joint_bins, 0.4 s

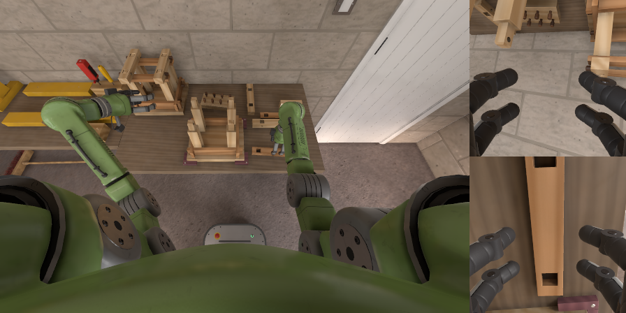R joints 2 -4 59 37 37 -112 -141, 538 -211 74, 1 1 -100, -100 8 -1, 57, tips 18 -37 147, 18 36 146, -18 36 146, -18 -37 146. L joints 38 -9 56 79 86 -111 -91, 583 341 348, 76 -38 -53, 36 92 -14, 55, tips 18 36 146, 18 -35 147, -18 -36 146, -18 36 146. Torso joints 800. Base. Head 0 63. Camera 98 0 826, 45 0 -89, 0 -100 0

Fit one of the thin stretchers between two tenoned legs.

129 133 124 124 128 129 126 117 128 128 128 128 128 128 128 128 128 128 128 128 128 128 128 128 128 128 128 112 128 128 128 128 128 128 128 128 128 128 128 128 128 128 128 128 128 128
